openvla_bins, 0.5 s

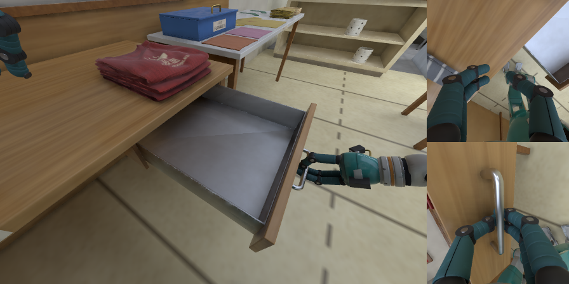R 245 72 405, -68 9 73, 50 78 38, 0, tips 0 -2 143, 12 1 144, -12 1 144. L -285 -100 187, 1 67 74, 100 -7 6, 28, tips 0 23 146, 12 -22 147, -12 -22 147. Base. Head -5 48. Camera 1043, 0 -67 -74

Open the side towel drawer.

137 132 124 128 128 128 0 128 128 128 128 128 128 128 128 128 128 128 128 128 128 128 57 128 128 128 128 128 128 128 128 128 128 128 128 128 128
